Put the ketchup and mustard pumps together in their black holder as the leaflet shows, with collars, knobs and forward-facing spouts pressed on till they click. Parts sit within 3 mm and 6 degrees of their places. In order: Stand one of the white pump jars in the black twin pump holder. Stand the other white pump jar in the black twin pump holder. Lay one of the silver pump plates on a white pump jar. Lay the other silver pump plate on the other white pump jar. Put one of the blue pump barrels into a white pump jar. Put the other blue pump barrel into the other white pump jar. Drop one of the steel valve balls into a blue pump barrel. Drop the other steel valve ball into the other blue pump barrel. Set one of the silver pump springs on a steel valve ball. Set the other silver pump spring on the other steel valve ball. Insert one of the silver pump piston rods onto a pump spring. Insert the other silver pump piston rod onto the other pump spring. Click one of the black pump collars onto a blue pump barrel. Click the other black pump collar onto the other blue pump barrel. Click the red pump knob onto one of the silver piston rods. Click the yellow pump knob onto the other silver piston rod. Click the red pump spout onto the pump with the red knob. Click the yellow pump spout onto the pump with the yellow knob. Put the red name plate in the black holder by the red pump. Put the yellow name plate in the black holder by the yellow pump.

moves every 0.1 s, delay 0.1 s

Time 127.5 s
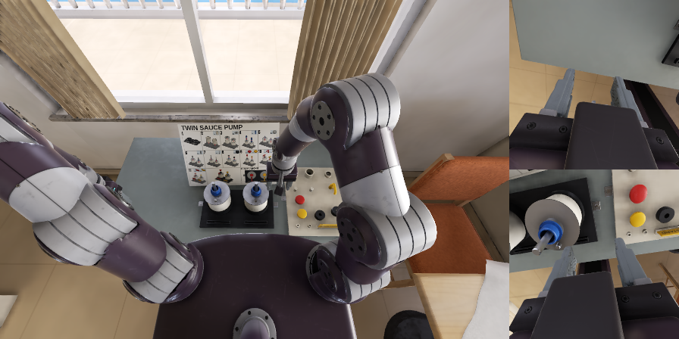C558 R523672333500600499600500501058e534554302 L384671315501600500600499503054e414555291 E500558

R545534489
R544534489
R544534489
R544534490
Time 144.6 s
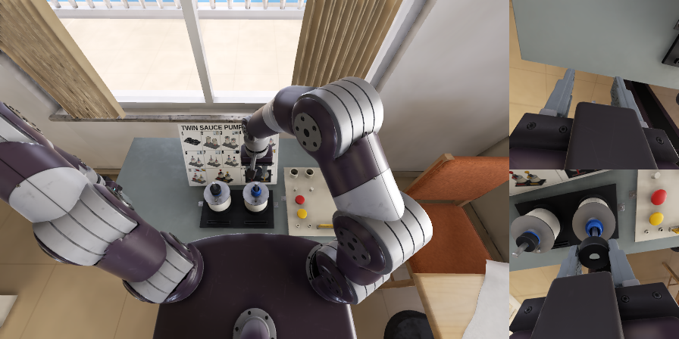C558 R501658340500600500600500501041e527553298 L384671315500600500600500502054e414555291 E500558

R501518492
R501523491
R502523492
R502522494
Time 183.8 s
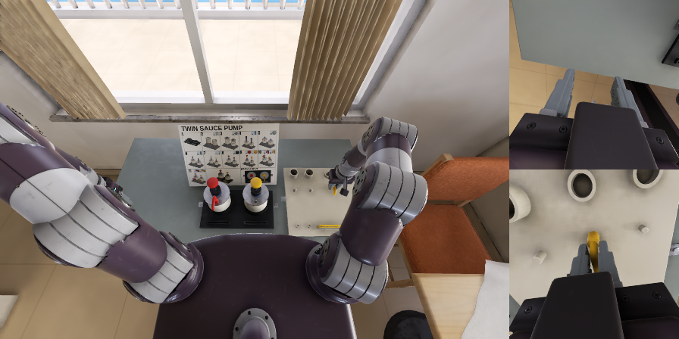C558 R589714357500600505600500499010e577595325 L384671315500600500600500502054e414556291 E500558

hold
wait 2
R501487500
R500475499
R493470497
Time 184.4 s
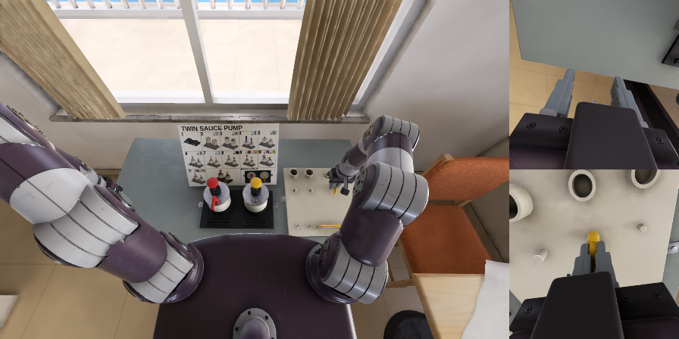C558 R589711357500600506600500499010e577594324 L383671315500600500600500503054e414556291 E500558

R483473493
R469474489
R459472485
R453471483498499501500
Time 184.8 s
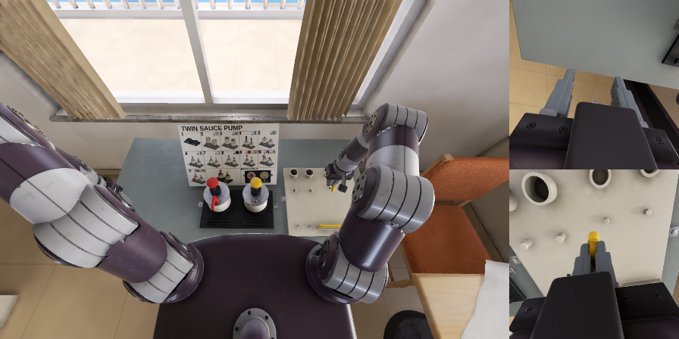C558 R580699354501600506600499499010e571582321 L383671315500600500600500502054e414556291 E500558

R451471482
R451471482
R451471482499500501500
R451471482498500501500
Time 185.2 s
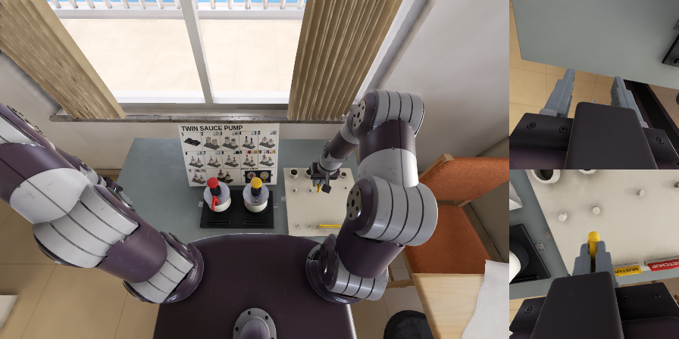C558 R561687346501600505600499500010e558569316 L384671315500600500600500502054e414556291 E500558

R451472482
R451472482
R451471482499499501500
R451471482498499501500
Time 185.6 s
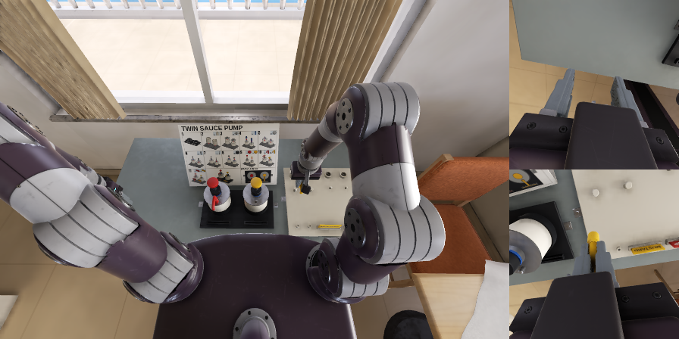C558 R540676339501600503600499500010e545559306 L384672315500600500600500502054e414556291 E500558

R451471482
R451472482
R452472483
R455473484498500501500
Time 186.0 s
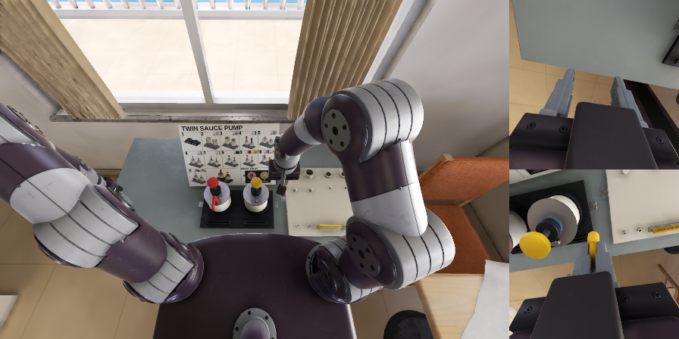C558 R520664332501600503600499500010e536551295 L384672315500600500600500503054e414556291 E500558

R459477485
R468489488
R479504492
R490523495
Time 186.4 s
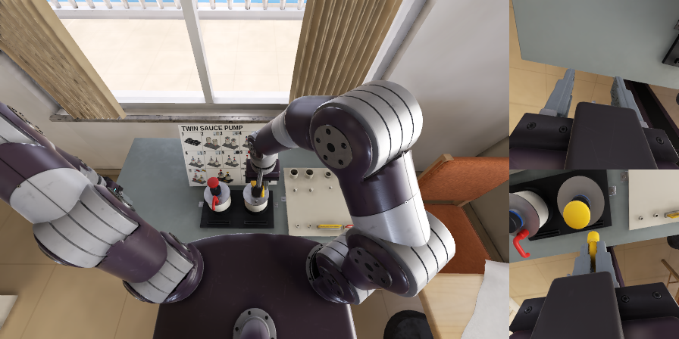C558 R506657327501600501600499500010e531548289 L384671315500600500600500502054e415556292 E500558

R497536498
R500537499500499501500
R501529499
R501516499
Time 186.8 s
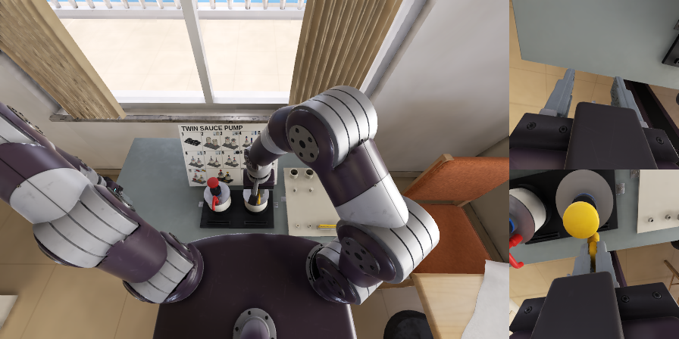C558 R503671326501600500600499501010e525554295 L384671315500600500600500503054e415556291 E500558

hold
hold
hold
hold
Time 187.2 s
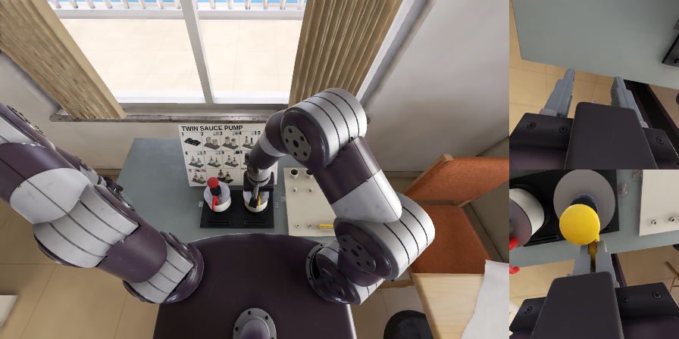C558 R503673326500600501600500501010e524557297 L384671315501600500600499503054e415556291 E500558

hold
R499508499
R496515499
R496518499
R497515499
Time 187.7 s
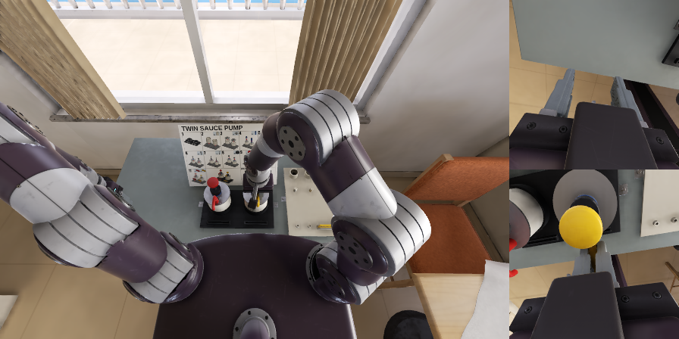C558 R502676326500600500600500501010e522559299 L384671315500600500600500502054e414556291 E500558

R499511499
R501507499
R501504499
hold
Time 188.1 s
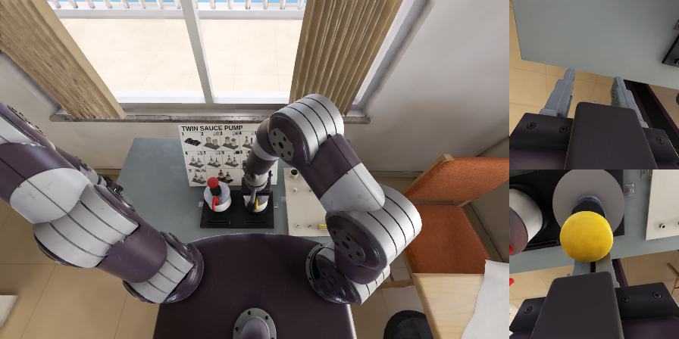C558 R501682326500600500600500501010e520563302 L384672315501600500600499502054e415556291 E500558

hold
hold
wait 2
R502499499
hold
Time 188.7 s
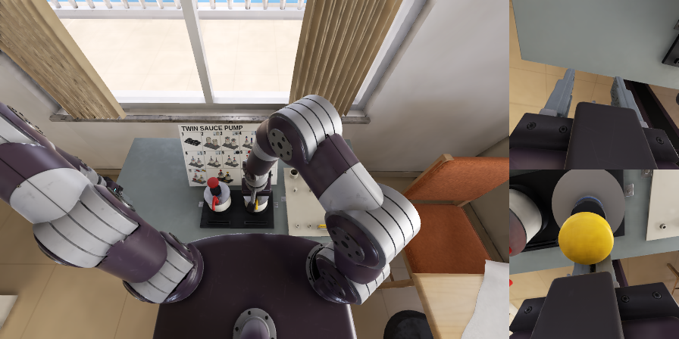C558 R501682326500600501600500501010e519563302 L384671315501600500600499502054e415556291 E500558

hold
hold
R501503498
R501507498
R501509499
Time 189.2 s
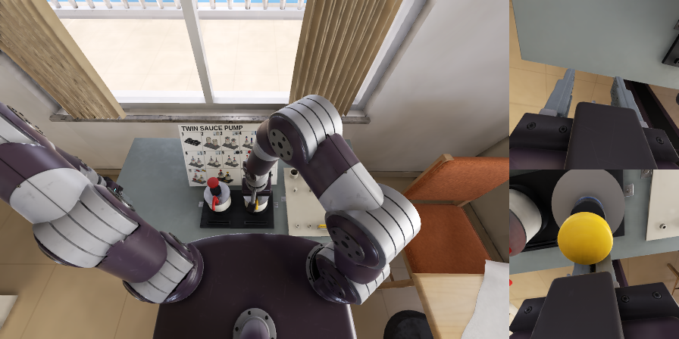C558 R501682326500600501600500501010e519563302 L384671315501600500600499502054e415556291 E500558

R501508499
R501507499
hold
hold
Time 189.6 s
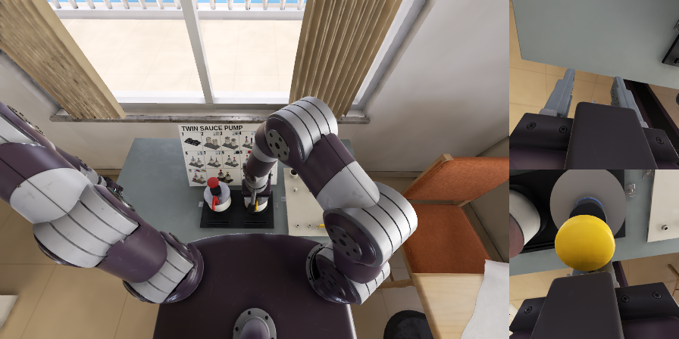C558 R501685326500600501600500501010e518565304 L384672315500600500600500502054e414556292 E500558

hold
R501503499
R501500498499500500513
R501499498
hold
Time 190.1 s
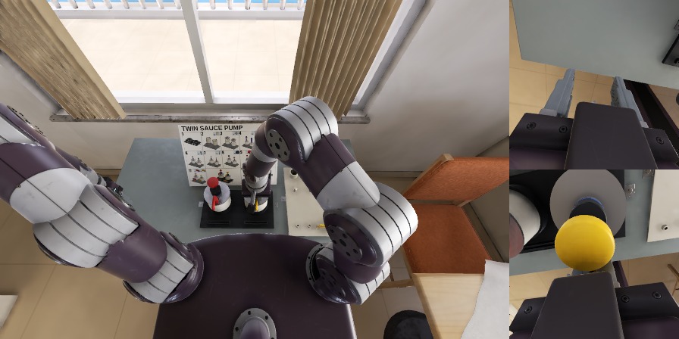C558 R501684326500600500600500501023e518564303 L384672315501600500600499503054e414556291 E500558

hold
R502497499501500500540
R501491499501500500540
R501484500500500500540
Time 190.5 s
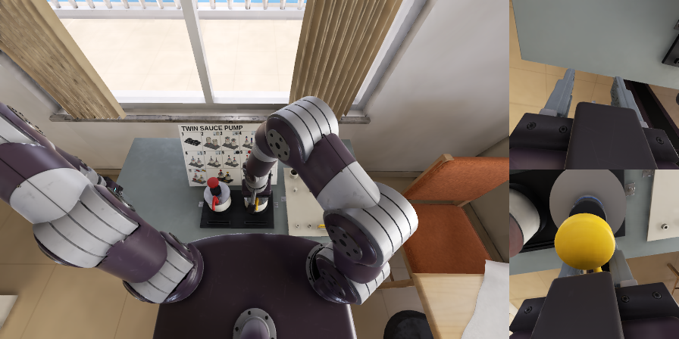C558 R501684325500600500600500501053e519564303 L384671315501600500600499502054e415556291 E500558

R501481500500500500531
R501482500
R501489499
hold
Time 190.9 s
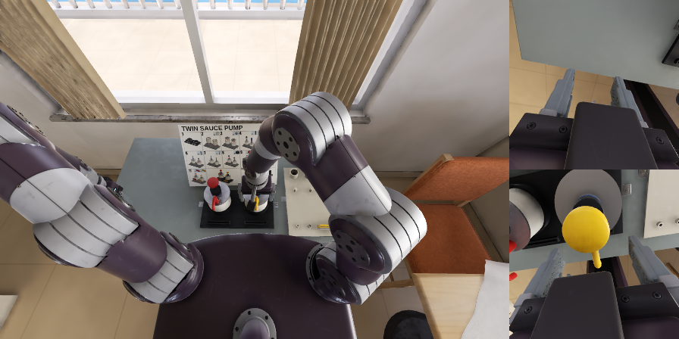C558 R501677326500600501600500501094e521559299 L384671315501600500600499502054e415556291 E500558

hold
hold
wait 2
B497500500
B488502500
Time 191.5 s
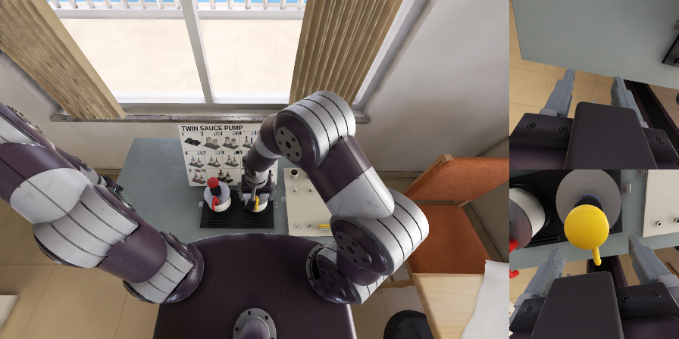C558 R501676326500600501600500501094e521559299 L384671315501600500600499502054e415556291 E500558

B476505500
R500498495 B463508500
B452510500
B443512500
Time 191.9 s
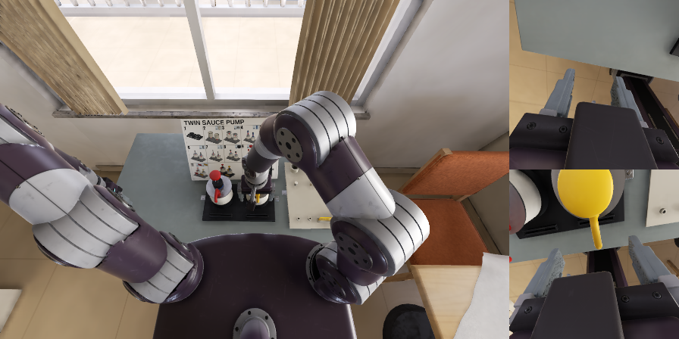C558 R501677324500600500600500501094e521559299 L384672313500600499600500503054e415556291 E500558

B438513500
B436514500
B437513501
B440512501
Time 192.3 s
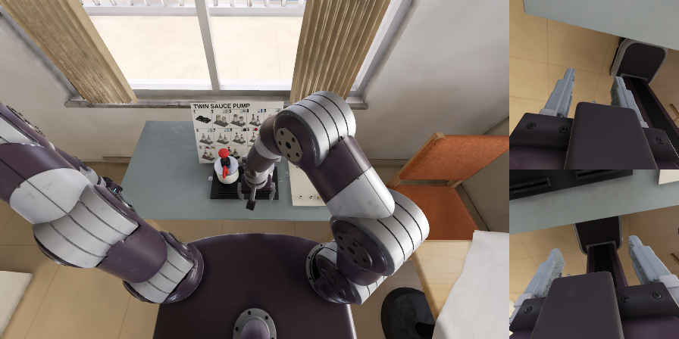C558 R501676325500600501600500501094e522559302 L384671315501600500600499503054e415556295 E500558

B447511500
B457510500
B468507500
B480504500
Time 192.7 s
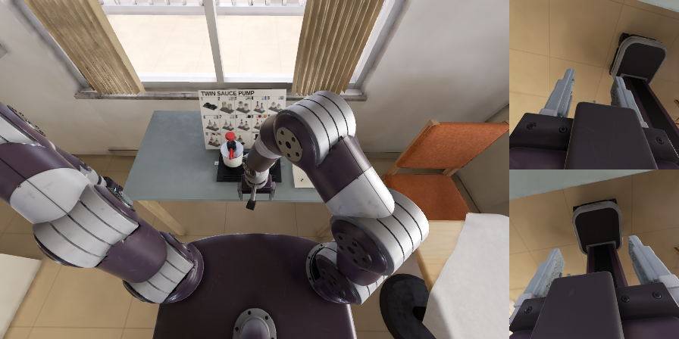C558 R501676326500600501600500501094e522559301 L384671316501600500600499502054e415556293 E500558

hold
hold
hold
hold
